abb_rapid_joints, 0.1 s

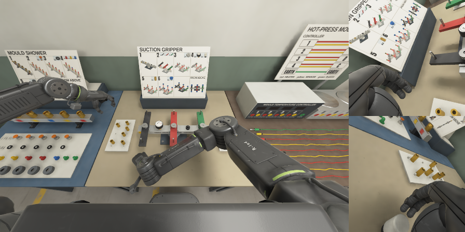R joints 61 -1 -112 109 18 -73 82, 283 162 48, 0 0 -100, 71 71 0, 36, tips 13 15 105, 20 63 106, 5 63 105, -9 34 55, -18 33 50. L joints 100 76 -109 103 101 -44 -19, 507 330 222, 0 0 -100, -76 64 0, 48, tips 13 -9 105, 20 -70 105, 5 -70 106, -8 -34 55, -18 -33 50. Torso joints 804. Base. Head 0 52. Camera 128 3 647, 61 0 -79, 0 -100 0
T_ROB_R: MoveAbsJ [61.2,-0.6,-112.4,108.7,17.9,-72.6,82.1], vmax, fine, tool0;
T_ROB_R: g_MoveTo 35.5;
T_ROB_R: Set_thumb [12.6,15.0,104.6];
T_ROB_R: Set_index [20.1,63.0,105.5];
T_ROB_R: Set_middle [5.4,63.2,104.9];
T_ROB_R: Set_ring [-8.5,34.2,55.4];
T_ROB_R: Set_little [-17.7,33.3,49.9];
T_ROB_L: MoveAbsJ [99.9,76.3,-109.4,103.4,101.3,-44.4,-19.1], vmax, fine, tool0;
T_ROB_L: g_MoveTo 48.3;
T_ROB_L: Set_thumb [13.0,-8.9,104.7];
T_ROB_L: Set_index [19.8,-69.9,105.3];
T_ROB_L: Set_middle [4.8,-69.8,105.6];
T_ROB_L: Set_ring [-8.4,-33.8,55.4];
T_ROB_L: Set_little [-18.0,-32.8,49.9];
Set_torso [804.1];
Set_base [0.0,0.0,0.0];
Set_head [-0.1,52.1];

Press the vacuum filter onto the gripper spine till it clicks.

T_ROB_R: MoveAbsJ [60.1,-0.6,-113.2,107.2,16.7,-71.4,82.2], vmax, fine, tool0;
T_ROB_R: g_MoveTo 26.8;
T_ROB_R: Set_thumb [12.6,20.0,104.6];
T_ROB_R: Set_index [20.1,57.0,105.5];
T_ROB_R: Set_middle [5.4,59.2,104.9];
T_ROB_R: Set_ring [-8.6,34.4,55.5];
T_ROB_R: Set_little [-17.4,33.3,50.1];
T_ROB_L: g_MoveTo 48.0;
T_ROB_L: Set_thumb [12.8,-8.9,104.7];
T_ROB_L: Set_index [20.5,-69.7,105.4];
T_ROB_L: Set_middle [4.7,-69.8,105.6];
T_ROB_L: Set_ring [-8.5,-33.8,55.3];
T_ROB_L: Set_little [-17.5,-32.6,50.1];
Set_base [-0.1,0.1,0.0];
Set_head [0.0,52.0];
